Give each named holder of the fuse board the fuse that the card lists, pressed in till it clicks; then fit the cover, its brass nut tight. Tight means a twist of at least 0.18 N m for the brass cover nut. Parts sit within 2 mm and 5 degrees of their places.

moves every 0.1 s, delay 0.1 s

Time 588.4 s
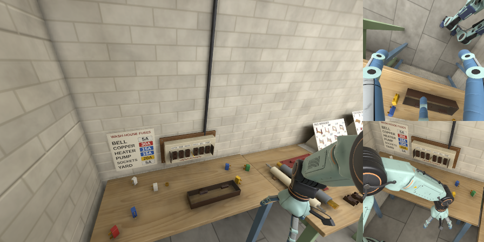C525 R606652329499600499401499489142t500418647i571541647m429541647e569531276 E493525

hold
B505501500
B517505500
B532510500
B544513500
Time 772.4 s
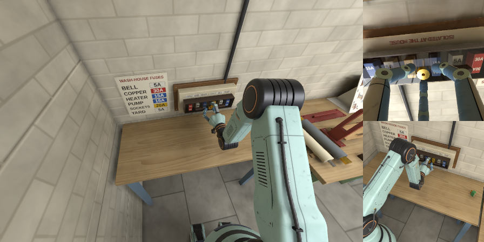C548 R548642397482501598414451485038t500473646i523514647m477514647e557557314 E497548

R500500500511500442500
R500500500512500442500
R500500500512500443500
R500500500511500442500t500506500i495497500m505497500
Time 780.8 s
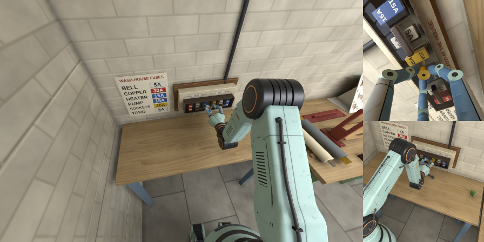C548 R548642398482501598411543483019t500483646i516509647m485507646e557557314 E497548

R500500499489500557500
R500500499489500557500m521489487
R500500499489500557500
R500500499488500558500
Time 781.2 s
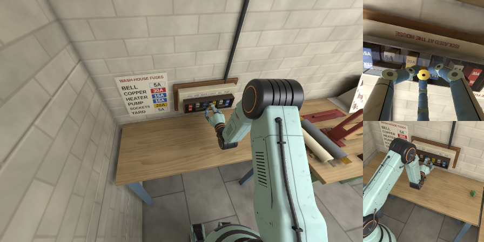C548 R548642398482501598411458484019t500483646i516509647m485507646e557558314 E497548

R500500499489500558500
R499500499489500558500
R499500499489500557500
R499500499489499557500
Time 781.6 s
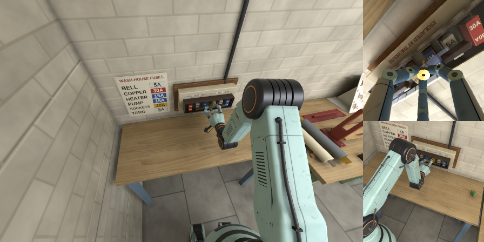C548 R548642398483501598475403496019t500482646i515508646m485507646e557558314 E497548

R499500499489500558500
R499500499489500558500
R499499499489500558500
R499499499489500557500
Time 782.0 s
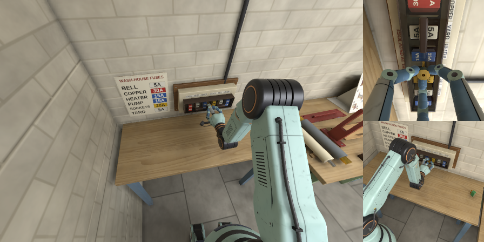C548 R548643398482501598558419511019t500483646i515509646m485506646e557558314 E497548

R499499499489500557500
R499499499490500557500
R499499499490500557500m522491487
R500498499489500557500
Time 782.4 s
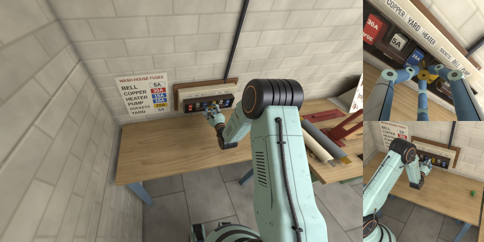C548 R548643398482501598598493518019t500483645i515509646m485506646e557558314 E497548

R500498499489500558500
R500498499489500558500
R500499499489500558500
R500499499490500554500t500511495i482490490m518493491
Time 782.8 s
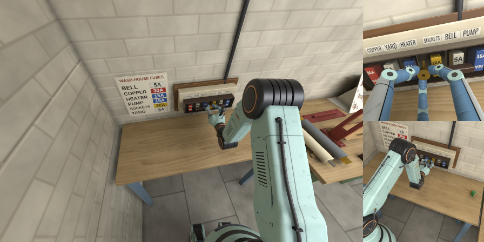C549 R548643398482502598568572511019t500483645i515509646m485507646e557557313 E497548

R500499499494500536500t500504498i494496497m506498497
R501499498498500515500t500499500i501500500m499500500
Rt500497500i502502500m497501500
Rt500495500i504502500m496501500
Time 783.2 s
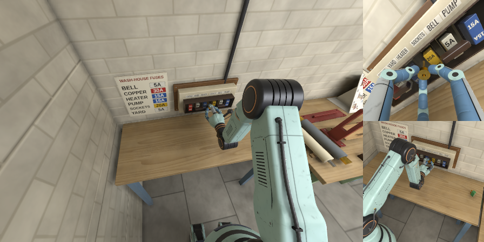C548 R548642398482501598531595505022t500482646i517510647m483508647e557558314 E497548

Rt500491500i507504499m493505499
Rt500494501m494505500
Ri504502500m496504500
R500500500500500496500t500499501m499502501
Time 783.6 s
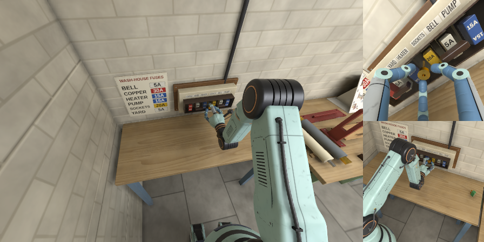C548 R548642397482500598531595505037t500474646i522513646m477512646e557558314 E497548

R500500500504500476500
R500500500509500455500
R500500501511500445500
R500500501511500442500
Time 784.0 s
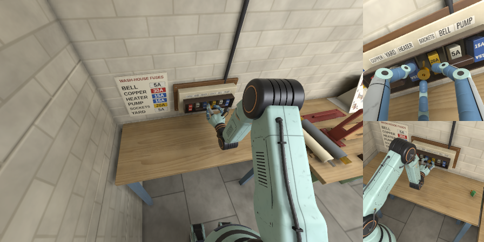C548 R548642397482501598569571512038t500473647i523514647m476514647e557557314 E497548

R500500500511500442500
R500500500511500443500
R500500500511500443500
R500500500511500442500
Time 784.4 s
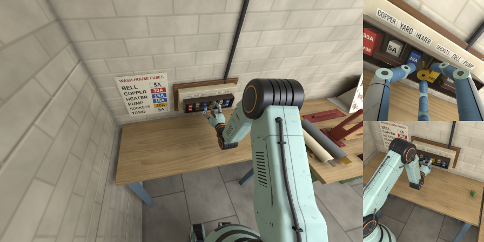C548 R548642398482501598598491518038t500473647i523513647m476514647e557557314 E497548

R500500500511500442500
R500500500511500442500
R500500500511500442500
R500500500511500442500
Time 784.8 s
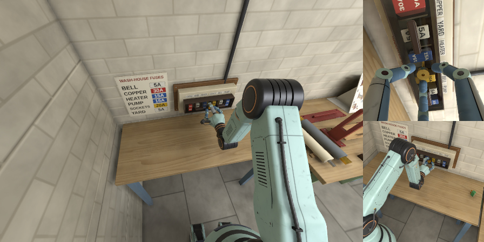C548 R548642397483501598555417510038t500473647i523513647m476513647e557557314 E497548

R500500500511500442500m500501500
R500500500511500443500
R500500500511500442500
R500500500511500441500
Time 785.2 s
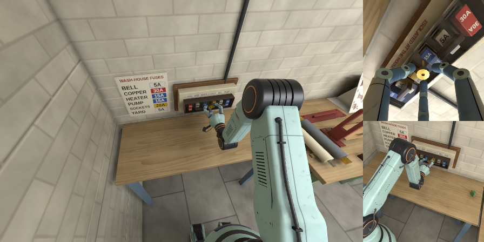C548 R548642397482501598473404496038t500473647i523513647m477514647e557558314 E497548

R500500500511500441500
R500500501511500443500
R500500500511500442500
R500500500511500442500
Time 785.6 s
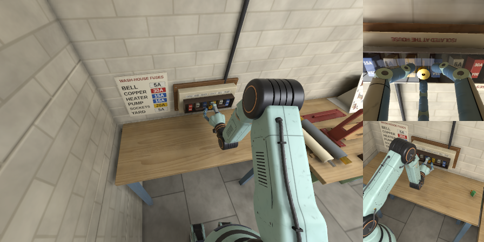C548 R548642397482501598409461484038t500473647i523513647m477514647e557558314 E497548

R500500500511500442500
R500500500511500442500
R500500500511500443500
R499500500511500443500t500506500i495497500m506497500
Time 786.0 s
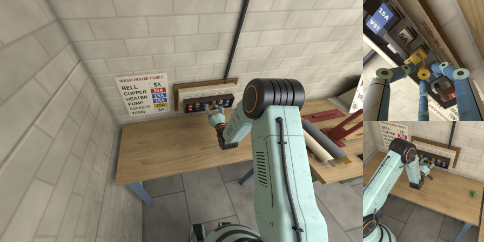C548 R548642397482501598413547484038t500473647i523513647m477514647e557557314 E497548

R499500501512500443500t500502499i497499499m503498499
R500500501511500447500t500508497i490494496m511494496
R500501501506500466500t500514494i482490491m518490491
R500500500502500488500t500518492i478487488m522488488
